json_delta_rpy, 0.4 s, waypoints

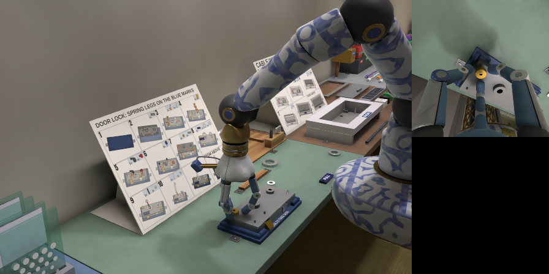R 425 240 874, 1 -1 -100, -11 -99 1, 31, tips 0 -23 147, 21 12 146, -20 12 146. Base. Camera 71 1113 1426, 41 -84 -36, -90 -43 -2

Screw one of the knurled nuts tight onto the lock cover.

{"arm": {"position": {"x": 0.0, "y": 0.2, "z": 0.4}, "rotation": {"roll": 0.3, "pitch": 0.3, "yaw": 49.5}, "thumb": {"thumb_x": 0.0, "thumb_y": 0.4, "thumb_z": -0.7}, "index": {"index_x": -0.2, "index_y": -0.1, "index_z": 0.0}, "middle": {"middle_x": 0.5, "middle_y": 0.4, "middle_z": 0.0}}, "base": {"forward": 0.0, "left": 0.1, "turn_left": 0.0}}
